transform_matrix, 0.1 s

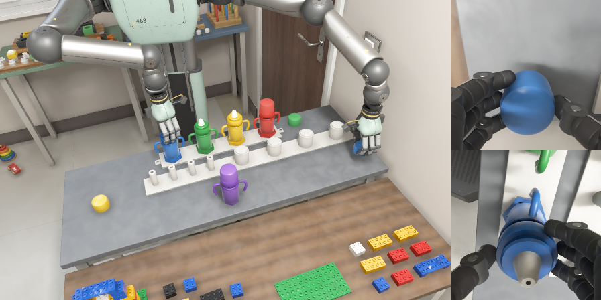R 372 0 128, 2 0 -100, 86 51 2, 56, tips 0 -37 145, 23 26 146, 0 37 147, -23 31 147. L 456 693 63, -1 0 -100, -98 -19 1, 43, tips 0 33 144, 23 -18 145, 0 -28 146, -23 -21 145. Base. Camera 1355 237 933, -73 -2 -68, 4 100 -7
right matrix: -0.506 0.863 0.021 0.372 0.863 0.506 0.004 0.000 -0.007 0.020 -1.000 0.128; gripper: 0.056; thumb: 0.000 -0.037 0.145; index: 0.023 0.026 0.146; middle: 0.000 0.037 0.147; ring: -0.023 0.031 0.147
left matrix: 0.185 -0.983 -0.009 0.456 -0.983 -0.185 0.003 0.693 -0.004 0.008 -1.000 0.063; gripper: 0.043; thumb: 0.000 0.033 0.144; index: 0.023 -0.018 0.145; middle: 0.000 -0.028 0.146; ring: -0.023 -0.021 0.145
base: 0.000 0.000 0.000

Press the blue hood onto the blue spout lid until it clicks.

right matrix: -0.505 0.863 0.023 0.373 0.863 0.505 0.003 -0.001 -0.009 0.021 -1.000 0.127; gripper: 0.062; thumb: 0.000 -0.041 0.145; index: 0.023 0.032 0.146; middle: 0.000 0.042 0.147; ring: -0.023 0.037 0.147
left matrix: 0.128 -0.992 -0.007 0.452 -0.992 -0.128 -0.006 0.655 0.005 0.008 -1.000 0.097; gripper: 0.028; thumb: 0.000 -0.011 0.124; index: 0.023 0.001 0.137; middle: 0.000 0.006 0.132; ring: -0.023 0.005 0.134
